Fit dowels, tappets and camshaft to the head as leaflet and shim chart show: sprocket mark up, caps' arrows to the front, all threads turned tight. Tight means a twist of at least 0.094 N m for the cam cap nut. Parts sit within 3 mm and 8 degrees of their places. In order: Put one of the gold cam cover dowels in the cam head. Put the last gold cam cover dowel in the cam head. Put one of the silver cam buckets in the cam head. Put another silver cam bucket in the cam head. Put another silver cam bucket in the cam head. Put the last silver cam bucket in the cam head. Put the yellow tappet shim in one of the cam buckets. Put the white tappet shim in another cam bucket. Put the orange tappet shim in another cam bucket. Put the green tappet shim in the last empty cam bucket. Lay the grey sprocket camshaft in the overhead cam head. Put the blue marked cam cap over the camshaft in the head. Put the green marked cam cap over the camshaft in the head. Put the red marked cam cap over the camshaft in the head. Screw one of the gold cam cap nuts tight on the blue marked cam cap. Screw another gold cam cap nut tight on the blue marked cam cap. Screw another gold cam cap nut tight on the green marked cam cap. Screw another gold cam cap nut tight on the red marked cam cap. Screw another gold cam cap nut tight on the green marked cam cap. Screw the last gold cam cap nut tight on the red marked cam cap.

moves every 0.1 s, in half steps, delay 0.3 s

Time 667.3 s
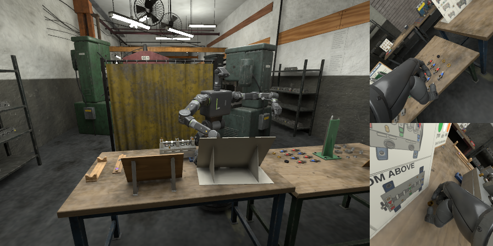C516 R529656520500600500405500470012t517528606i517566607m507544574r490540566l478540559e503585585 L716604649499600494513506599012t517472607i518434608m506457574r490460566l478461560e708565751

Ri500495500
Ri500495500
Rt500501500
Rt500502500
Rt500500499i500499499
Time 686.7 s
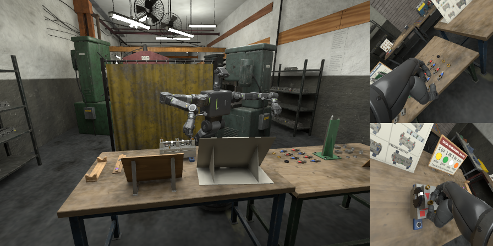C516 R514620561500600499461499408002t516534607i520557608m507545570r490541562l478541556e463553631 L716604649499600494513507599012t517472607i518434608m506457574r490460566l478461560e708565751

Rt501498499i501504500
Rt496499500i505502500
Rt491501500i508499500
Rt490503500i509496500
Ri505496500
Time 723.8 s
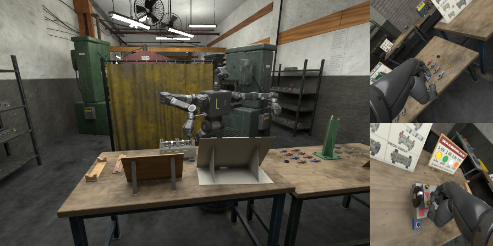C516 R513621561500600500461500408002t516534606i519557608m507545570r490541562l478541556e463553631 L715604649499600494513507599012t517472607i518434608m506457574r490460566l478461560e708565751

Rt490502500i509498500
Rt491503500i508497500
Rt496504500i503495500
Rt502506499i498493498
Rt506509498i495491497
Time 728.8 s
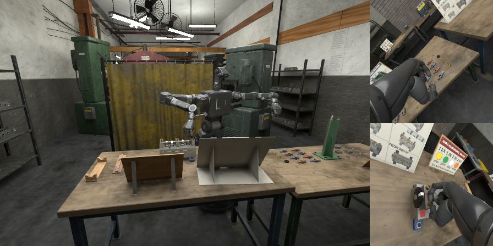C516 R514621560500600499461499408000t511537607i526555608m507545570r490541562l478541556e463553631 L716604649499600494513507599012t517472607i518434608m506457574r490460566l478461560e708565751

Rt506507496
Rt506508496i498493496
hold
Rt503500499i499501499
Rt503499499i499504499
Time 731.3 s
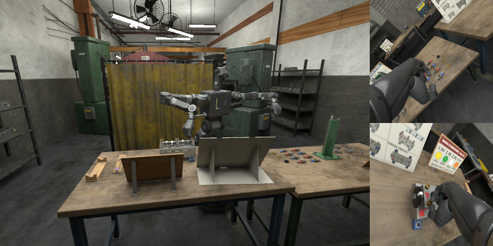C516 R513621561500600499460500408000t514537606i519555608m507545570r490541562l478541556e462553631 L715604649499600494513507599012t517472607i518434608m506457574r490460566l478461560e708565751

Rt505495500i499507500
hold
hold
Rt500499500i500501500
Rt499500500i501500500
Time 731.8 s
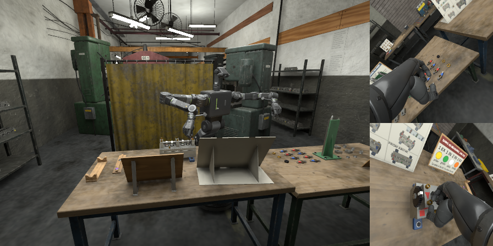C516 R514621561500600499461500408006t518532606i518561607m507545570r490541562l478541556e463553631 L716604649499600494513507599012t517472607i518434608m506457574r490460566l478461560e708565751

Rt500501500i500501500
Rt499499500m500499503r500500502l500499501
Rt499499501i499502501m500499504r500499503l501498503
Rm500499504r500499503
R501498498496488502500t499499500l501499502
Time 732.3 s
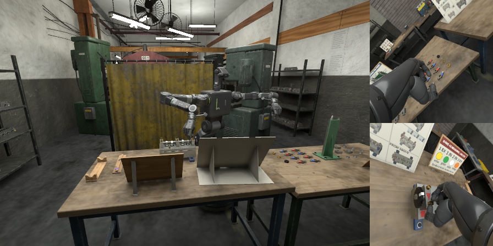C516 R514621561500600499461499408007t519531606i518563607m507544570r490541563l478541556e463553630 L716604649499600494513507599012t517472607i518434608m506457574r490460566l478461560e708565751

R504498498492468504500i500501500r500500501
R503498500489450504500t500499500
R501498498494444501500e491482551
R501498498500442500500
R502500497500442500500
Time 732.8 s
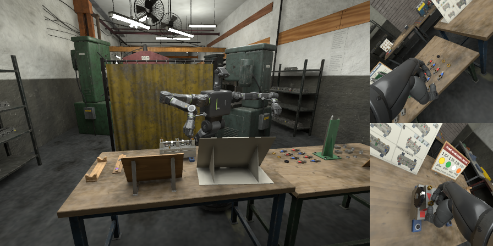C516 R515621560499600496475496403009t517530606i518564608m507543574r490540566l479539559e462552633 L716604649499600494513506599012t517472607i518434608m506457574r490460566l478461560e708565751

R502500497498456499500t500505500i501495500
R500498497498478499500
Ri500495500
Rt500502500
Rt500500499i500497498
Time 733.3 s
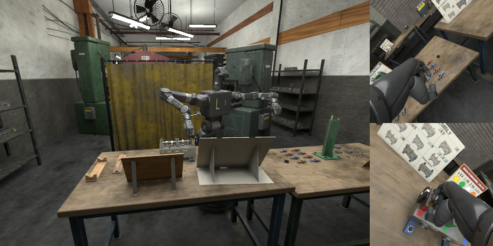C516 R515621560501600494520494402004t518533606i519561608m507543574r490540566l479539559e461546642 L716604649499600494513507599012t517472607i518434608m506457574r490460566l478461560e708565751

Rt501507495i502490494m500500497r500500498l500501498
Rt501513492i503485491r500500497l500500497
Rt502514492i504484490m500500497r500500497l501500497
Rt502516492i503483490m500500497r500500497l501501498
Rm500500497r500500497l501501498
R503498500500508500500m500500497r500500497l500500498
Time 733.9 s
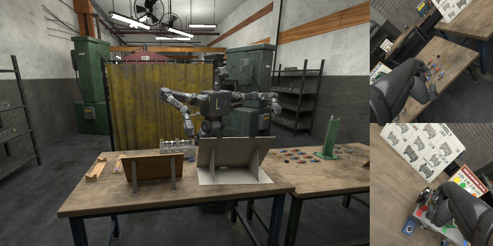C516 R514621560501600494520494402002t518534605i519559608m507543572r490540563l479539557e461545643 L716604649499600494513506599012t517472607i518434608m506457574r490460566l478461560e708565751

R503500500500524500500m500500497r500500497l500500498
R503500500500536500500
R503500500500542500500t500515491m500500497r500501497l500501498
R503500500500542500500
R503500500500542500500
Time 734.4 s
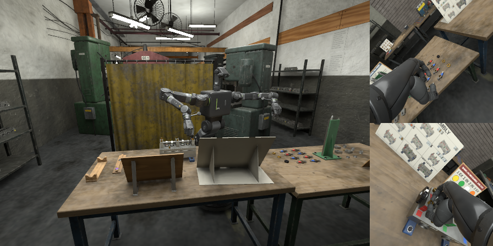C516 R514621560501600494509494401001t519535606i518558608m507544567r490540559l479540554e461548641 L716604649499600494513507599012t517472607i518434608m506457574r490460566l478461560e708565751

R501500498500540500500i504483489m500501498r500501499l500501499
R501500498500540500500
R501500498502542501500
R501500498502542501500r499501499
R501500498500542500500
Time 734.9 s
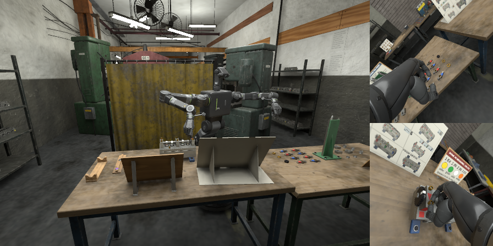C516 R514621561499600494474494404002t517535606i518558608m507544563r490542557l478541551e462552634 L716604649499600494513507599012t517472607i518434608m506457574r490460566l478461560e708565751

R501500498499542502500
R501500498500532503500
R502500497502516501500
hold
hold
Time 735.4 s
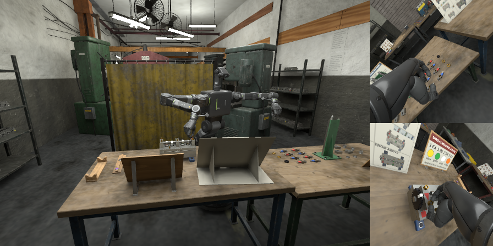C516 R514620561496600495441493420002t515534606i518558608m507545563r490543556l478542551e465557623 L716604649499600494513507599012t517472607i518434608m506457574r490460566l478461560e708565751

R501500496500500500500t504513493i503487492
Rt501504498i501495498
Rt500499500i500501500
R501500496500496500500t500498500
R501500496500476500500t500498500i500502500
R500500497500454500500t501497501i500503500e480482553
R501500498500440500500t501495500i499506500m500500502r500499501l500499501
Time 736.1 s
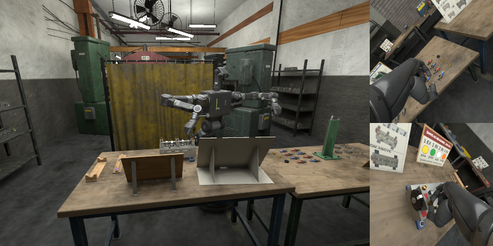C516 R514620561496600495438494422003t515533606i518559608m507545563r490543556l478542551e465557622 L716604649499600494513507599012t517472607i518434608m506457574r490460566l478461560e708565751

R501500498500438500500t501496500m500499506r501497503l500500503
R500500500500438500500t502499500r500498506l500499503
R501500498500438500500t502501500m499500506l501497504
R502498497500438500500m499500506r500500503l501498504
R501498496500442500500r500500502l501499504
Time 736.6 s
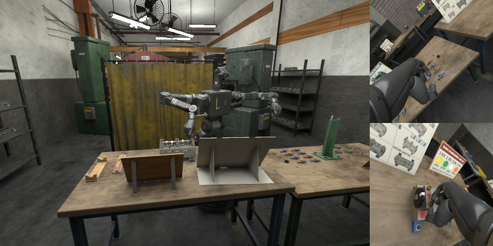C516 R515621560498600494476494403012t516528607i517565608m507544567r490540558l478541553e461551636 L716604649499600494513507599012t517472607i518434608m506457574r490460566l478461560e708565751

R500498497498462499500r500500502
Rr500500502
R501500498r500500502l500500501
Rr500500502
hold
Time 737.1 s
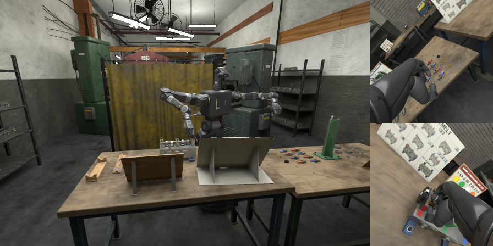C516 R515621560501600494520494402011t517529607i517566608m506543574r490540564l479539558e461545642 L716604649499600494513507599012t517472607i518434608m506457574r490460566l478461560e708565751

Rt500505500i501494500
hold
Ri501494500
Ri501494499
Rt500498500i500499499
Rt501503497i501494496m500500499r500501499l500500499
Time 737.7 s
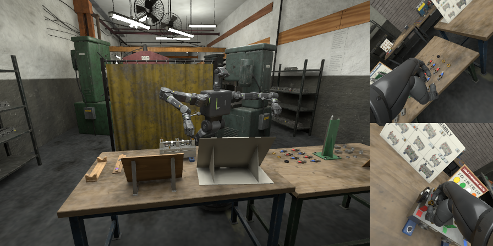C516 R515621560501600493520493402005t517532607i518561609m506543574r490540566l478539559e461545642 L716604649499600494513507599012t517472607i518434608m506457574r490460566l478461560e708565751

Rt501511493i502488492m500500497r500500497l501501498
Rt502515491i503484489l501501497
Rt501514493i503485491m500500497r500500497
Rt502516492i504483490m500500497r500500497l500500498
R503498500500508500500m500500497r500500497l500500498
R501498498500524500500m500500497r500500497l500500498
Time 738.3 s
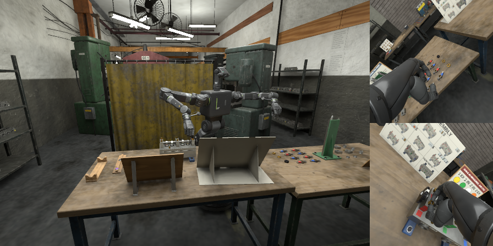C516 R514621560501600494519494402002t518534605i519558607m506543571r490540563l479540557e461545642 L716604649499600494513506599012t517472607i518434608m506457574r490460566l478461560e708565751

R500498500500536500500i504483489m500500497r500501497l501501498
R500500500500540500500
R500500500500540500500m500500497r500501498l500501498
R502500501500540500500e504524471
R502500501500542500500
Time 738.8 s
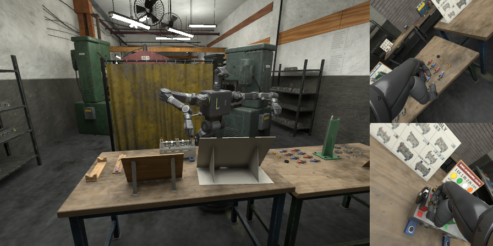C516 R515621560500600493502493400001t517534606i518557608m506544566r490541559l479540553e461548640 L716604649499600494513506599012t517472607i518434608m506457574r490460566l478461560e708565751

R502500501500542500500m500501499r500501499l500501499
R500500500502542501500
R500500500502540501500
R503500500500540500500r499501499
R503500500500540500500
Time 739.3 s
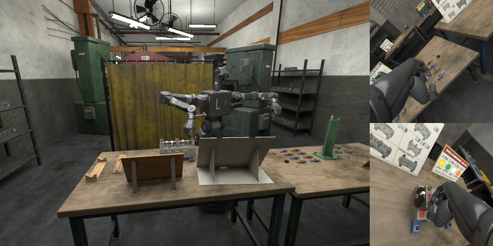C516 R514621560498600494466493406002t516534606i518557608m506544563r490542557l478542551e462554631 L716604649499600494513507599012t517472607i518434608m506457574r490460566l478461560e708565751

R503500500500532500500
R504500498500518500500
hold
R504500495
hold
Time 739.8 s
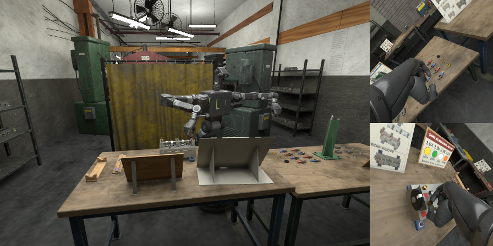C516 R514621561496600495440494421002t516534606i518557608m506544563r490543556l478542551e465557623 L715604649499600494513507599012t517472607i518434608m506457574r490460566l478461560e708565751

Rt504512494i503487492
Rt501504498i501495498
R504500495500500500500t500499500i500501500
Rt500498500
R504500495502496501500t501497501i500502500
R502500497502476501500t501497500i500503500
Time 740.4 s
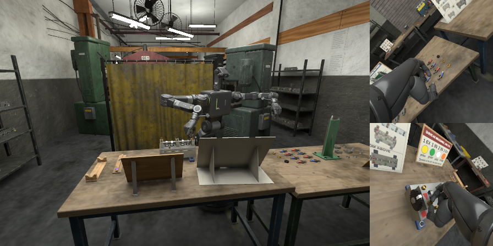C516 R514621561496600495437494423002t515534606i518557608m506544563r490543556l478542551e465557622 L716604649499600494513507599012t517472607i518434608m506457574r490460566l478461560e708565751

R501500498500452500500t500495501i499507500m500500502r500499501l500499501
R500498500500440500500t501495501m500499506r501497503l500500503e481476566
R500498500500438500500t502496500i500503499m500498507r500498506l500499504
R500498497498436499500t502499499i500500499m500499507l501497504
R501500496498436499500t501502499m500500505r500500503l501498504
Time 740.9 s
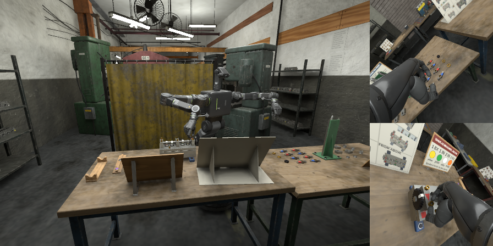C516 R514621561497600495460494409012t516528607i517565608m506544565r490541557l478541552e463554630 L716604649499600494513507599012t517472607i518434608m506457574r490460566l478461560e708565751

R502500497500438500500r500500502l501499503
R502500497500442500500t500502500m500501502r500500502
R501498496498462499500r500500502l500500502
R500498497498484499500t500501500r500500502
Rr500500502
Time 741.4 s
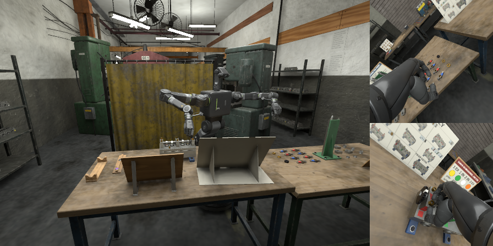C516 R515621560500600494513494401011t518528606i518565608m506543573r490540564l479539558e461547641 L716604649499600494513507599012t517472607i518434608m506457574r490460566l478461560e708565751

hold
hold
Rt500505500i501495500
hold
R501498498i500495500
Ri500495500
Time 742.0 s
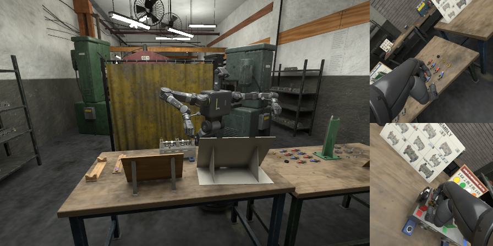C516 R515621560501600493520493402009t518530607i518564608m506544574r490540566l478539559e462545642 L716604649499600494513507599012t517472607i518434608m506457574r490460566l478461560e708565751

Rt500499499i500498499
Rt501504496i501494496m500500498r500501498l501500498
Rt501509495i502490494m500500497r500500497
Rt501511495i502489494m500500497r500500497l501500497
Rt501512495i502487494m500500497r500500497
Rt501513494m500500497r500500497l500500498
R503500500500508500500i503486492m500500497r500500497l500500498
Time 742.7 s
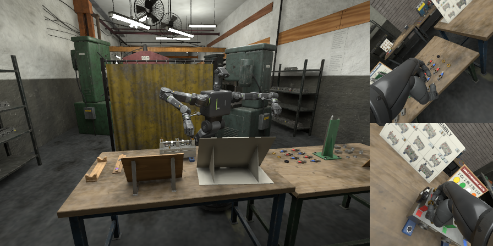C516 R514621560501600493520493402002t518534605i518559607m506544571r490540564l479539558e461545643 L716604649499600494513507599012t517472607i518434608m506457574r490460566l478461560e708565751

R501500498500524500500t502514493m500500497r500500497l500501498
R501500498501536498500t502515492i503485491m500500497r500501497l500501498
R501500498500540500500t503516491i504484490m500500497l500501498
R503500500502540501500i503483489m500500497r500501498l500501498
R503500500502540501500t504517490m500501498l500501498e501526468
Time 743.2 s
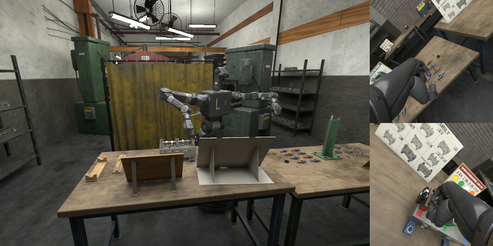C516 R514620560500600493509493401002t517534606i518558608m506544567r490540559l479540554e461547641 L716604649499600494513507599012t517472607i518434608m506457574r490460566l478461560e708565751

R503500500500540500500r500501499
R503500500500540500500
R503500500500540500500
R503500500502542501500i502484489r499501499
R503500500502542501500
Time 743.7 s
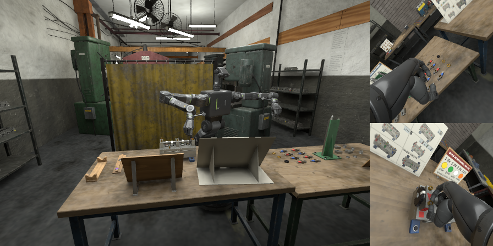C516 R514620560498600494473493404002t515535606i520558608m506545563r490541557l478541551e462553633 L716604649499600494513507599012t517472607i518434608m506457574r490460566l478461560e708565751

R503502500500542500500
R501500498500494500500
hold
hold
hold
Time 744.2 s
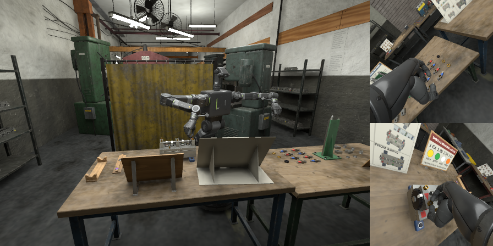C516 R514620561497600494443493418001t514535606i519558608m506545563r490542556l478541551e464556626 L716604649499600494513507599012t517472607i518434608m506457574r490460566l478461560e708565751

hold
R508500496t504514493i502487492
R509500494t502505497i501495497
R512500494500500500500t500499500i499500500
R509500494500496500500i498501500
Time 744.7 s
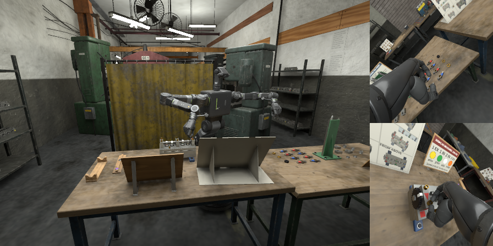C516 R514620561497600495452494413002t516535606i519557608m506545563r490542556l478541551e463555628 L716604649499600494513507599012t517472607i518434608m506457574r490460566l478461560e708565751

R508500496500478500500t501498501i499502500
R502500497500458500500t501497500i500502500
R498498499500448500500t501495499i499506499m500500501r500500501l500500501
R497498498500450500500t501495499m500499505r500500503
R500498497500466500500t501498500i499503500m500498507r500499503l501498505
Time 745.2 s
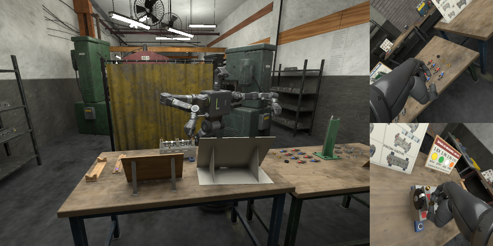C516 R515621560497600494461494408005t515532607i519559608m506545563r490542556l478541551e463553631 L716604649499600494513506599012t517472607i518434608m506457574r490460566l478461560e708565751

Rt501501500m500499507r500498507l500499503
Rm500500506l501498504
R501500498t501501500r500500503l501498503
Rr500500502l501499503
Rt501505501i501495500r500500502l500500503
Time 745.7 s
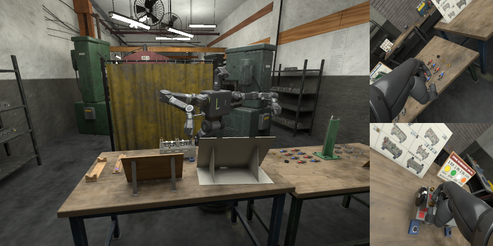C516 R515620560499600494489494401010t517529606i518565608m506543571r490540562l478540555e461550637 L716604649499600494513507599012t517472607i518434608m506457574r490460566l478461560e708565751

Rt500505500
Ri501495500
Rt500498500i500495500
Rt500497500i500495500
Rt500501499i500497499
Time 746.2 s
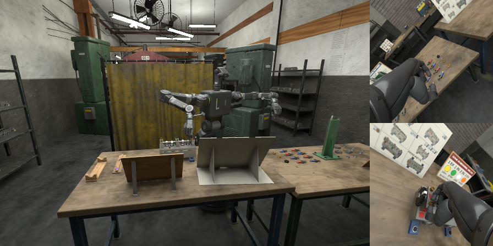C516 R515621560499600494489494401004t518533607i518560608m506543574r490540566l478539560e461550637 L716604649499600494513507599012t517472607i518434608m506457574r490460566l478461560e708565751

Rt501509496i502492495m500500498r500500498l501501498
Rt502515492i503487490m500500497r500500497
Rt502516491i503485489m500500497r500500497l501501497
Rt502518491i503483489m500500497r500500497
R501498498500504500500m500500497r500500497l501500498
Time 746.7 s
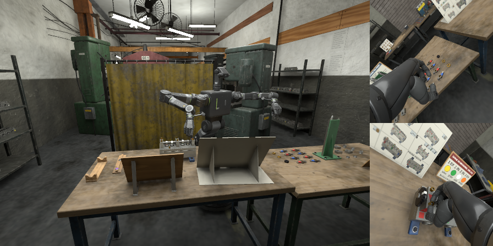C516 R515621560499600494488494401002t518533606i519557608m506543573r490540565l479539559e461550637 L716604649499600494513506599012t517472607i518434608m506457574r490460566l478461560e708565751

R501500498500514500500m500500497r500500497l500500498e500514490
R501500498500524500500t502517490m500500497r500500497l500500498
R501500498500526500500
R500500500500526500500m500500497r500501497l500501498
R500500500500526500500
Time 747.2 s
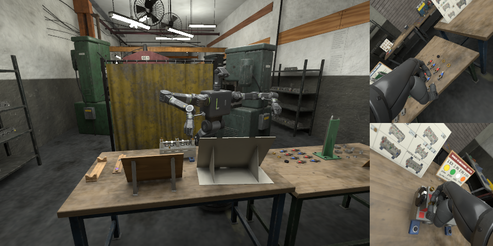C516 R515620560499600494482494402002t517534607i519557608m506543568r490540560l479540555e461552635 L716604649499600494513507599012t517472607i518434608m506457574r490460566l478461560e708565751

R500500500502526501500
R500500500502528501500m500501498r500501499l500501498
R500500500500524500500
R500500500500516500500
R500500500500510500500t506517489m500501500r500501499
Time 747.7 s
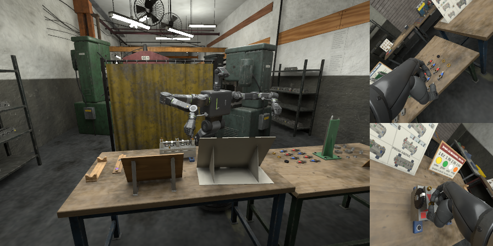C516 R515620560497600494460494408002t515534607i519557609m506543564r490541557l478541552e463554628 L716604649499600494513506599012t517472607i518434608m506457574r490460566l478461560e708565751

R499500502500510500500
R499500502502510501500
R501500498500498500500
hold
hold
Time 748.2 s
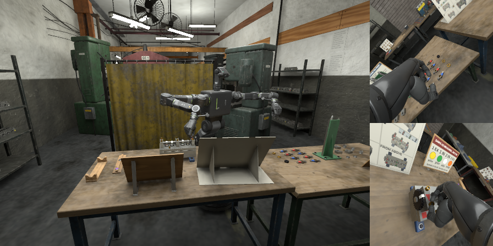C516 R515620560497600494450493414003t514534607i519557609m506545563r490542556l478542551e464556626 L716604649499600494513506599012t517472607i518434608m506457574r490460566l478461560e708565751

hold
hold
R500498500t504511494i501489493 L498488496500496500500t500499500
Rt501502499i500498499 L489476494501490498500
Rt500499500i501500500 L471470486504474495500
R500494500t500498500i500501500 L453472479504458491500
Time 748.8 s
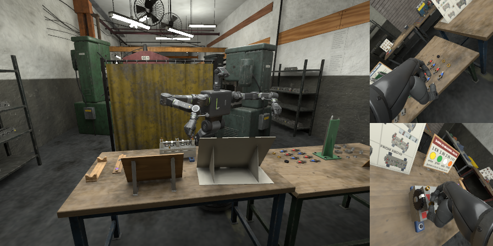C516 R515620560497600494451493413003t515534607i519557609m506545563r490543556l478542551e464555626 L716604649499600494513506599012t517472607i518434608m506457574r490460566l478461560e708565751

R501484498t500497500i500502500 L439478471507446488500
R502468497500498500500t500497500i500503500 L432486467510438487500
R513442490502492501500t501494500i500508499m500499503r500499502l500499502 L437492465511438486500
R529424482503486502500t502497500i499506499m500500506r500499504l500499503 L447498467510446487500
R554422471505472506500m500500506r500497505l501498506 L462504477507460490500
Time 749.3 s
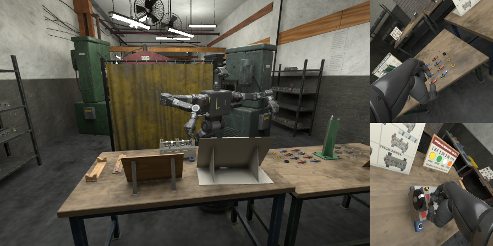C516 R515618560497600494451493413006t514531607i518560609m506545563r490543556l478542551e464555627 L705598645507600499481502598011t517471607i518434608m506457574r490460566l478461560e712573740

R575432467507460508500m500500506r500499506l500499504 L477508488506476495500
R592444467507452508500t501500500m500499505l500500503 L489506494505488496500
R601458476506450509500m500499504r500501503l500500502
R606472490504448508500r500500502
R608480504504450508500r500500502l501500501
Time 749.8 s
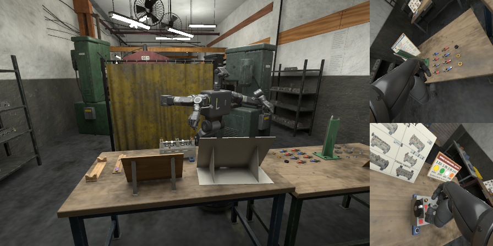C516 R527601554494600497472495404013t516528607i517566608m506544571r490540563l478540556e468559616 L695598640514599509447500585011t517471607i518434608m506457574r490460566l478461560e715583716

R608486519502450507500l501500501
R606490532501452508500
R606496545501454506500e562510441
R606502552501456506500l500499501e566510442
R596506552499460504500e563512450
